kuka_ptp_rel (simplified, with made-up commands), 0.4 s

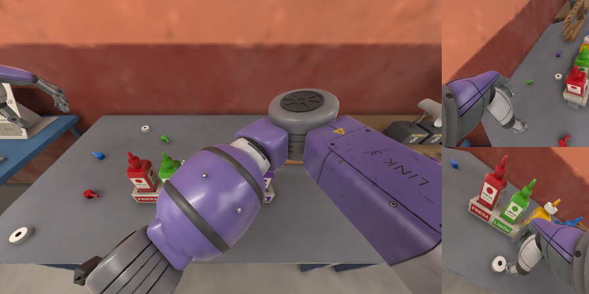R joints 115 -6 -106 128 53 -108 137, 296 97 88, 0 0 -100, 100 -4 0, 46, tips 15 16 124, 24 77 125, 6 77 125, -10 40 66. L joints 117 83 -67 88 104 -77 -23, 491 437 287, 0 0 -100, -87 50 0, 65, tips 15 -7 125, 21 -86 126, 4 -87 126, -12 -86 121. Torso joints 405. Base. Head 0 45. Camera 176 0 488, 71 0 -71, 0 -100 0

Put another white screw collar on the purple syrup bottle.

R: PTP_REL {A1 -4.20, A2 -0.15, A3 -0.96, A4 -0.20, A5 -4.15, A6 -1.73, A7 -2.13}
R: GRIP(46.0)
L: PTP_REL {A1 -0.07, A2 0.01, A3 -0.05, A4 -0.02, A5 0.02, A6 0.08, A7 -0.05}
L: GRIP(64.9)
